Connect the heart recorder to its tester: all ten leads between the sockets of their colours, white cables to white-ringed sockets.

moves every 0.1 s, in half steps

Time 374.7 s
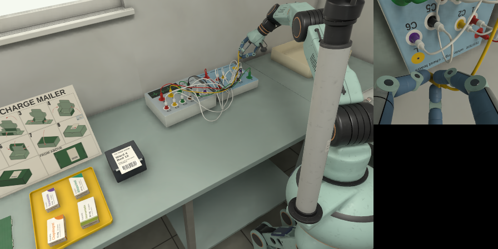C541 R566660568446583513418444513010t500483647i510499643m490505645e605589476

R553480413493490438500
R553492413493490438500
R553500413493490438500
R551508415493490438500
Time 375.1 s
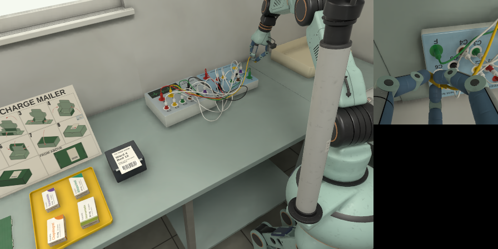C541 R579659549486599507401485508010t500483647i510499643m489505645e599571462

R549516417493492438500
R547530422493492438500
R542546428493490438500
R535568441495490440500
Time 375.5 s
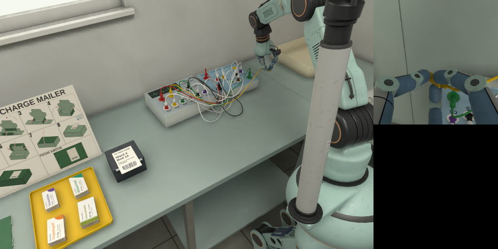C541 R589663534524597504403524502010t500483647i510499643m489505645e593566455

R526584456495492446500
R517594466494494452500
R512590475497494462500
R507572485498496476500
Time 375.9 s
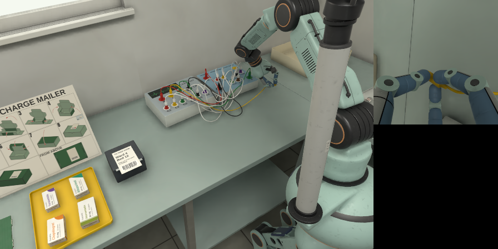C541 R596683525560580504420560495010t500483647i510499643m489505645e583576461

R503550492499498488500
R502538496
R500532498
R500524500
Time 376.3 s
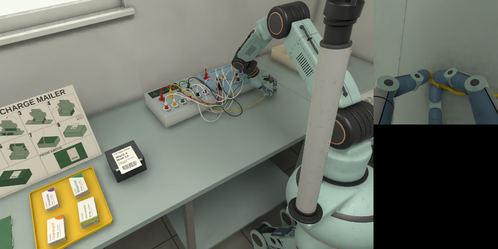C541 R596693524564577504424564494010t500483647i510499643m489505645e580583465

R500518500
R500512500
hold
hold
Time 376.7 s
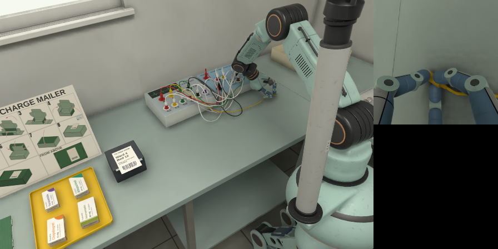C541 R596695524564577504424564494010t500483647i510499643m489505645e580584466

hold
Ri494500497m507498497
Ri499500500m501500500
Rt500498500i502501500m498501500
Rt500495500i504503500m496502500
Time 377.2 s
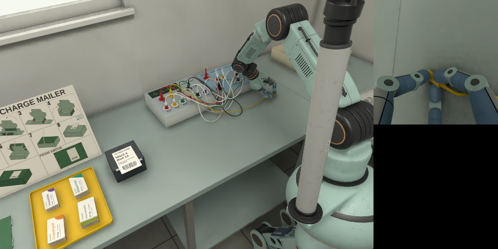C541 R596695524564577504423564494011t500482647i511499643m489505646e580584466

Rt500496500m496503500
Rm497502500
hold
Rm498502500
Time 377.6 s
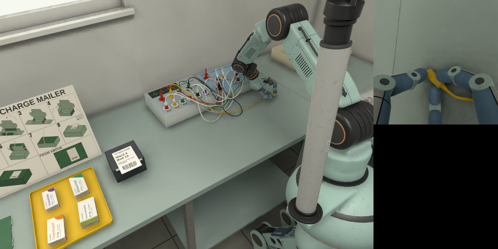C541 R596695524564577504423564494018t500478647i514501643m486507645e580584466

hold
R500498500m498502501
R498492500m498502501
R496484500m499501501
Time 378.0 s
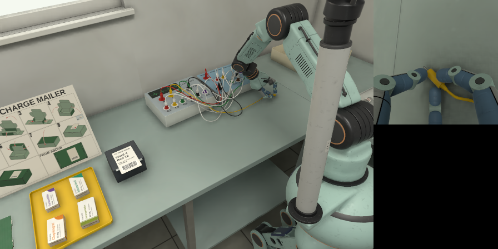C541 R596694524564577504423564494020t500478647i514501643m484508646e580584466

R492474499500498500500i503505502m498502501
R486468497500496498500i503507503
R473470490502488496500i503507503
R456478484501478492500i502505502m499501500
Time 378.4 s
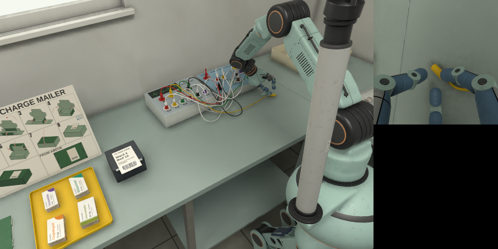C541 R594689523565576506424565493023t500478647i516506645m483510646e579580462

R444482479501472490500
R442484477501470490500
R454488482501476492500i501501500
R479494492
